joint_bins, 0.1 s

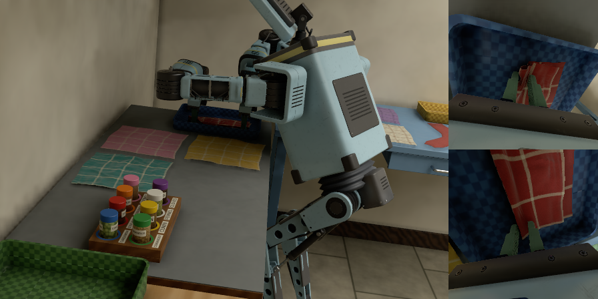R joints 133 1 -106 119 -89 87 -96, 334 -7 29, 14 -24 -96, 50 -82 28, 19. L joints 118 37 -93 110 -100 71 -75, 508 95 28, 16 -24 -96, 49 -83 28, 19. Torso joints 338. Base. Camera -827 1791 720, 53 -77 -35, -79 -60 11

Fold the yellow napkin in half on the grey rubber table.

126 133 131 130 128 123 125 65 130 124 127 124 132 136 127 65 128 128 128 128
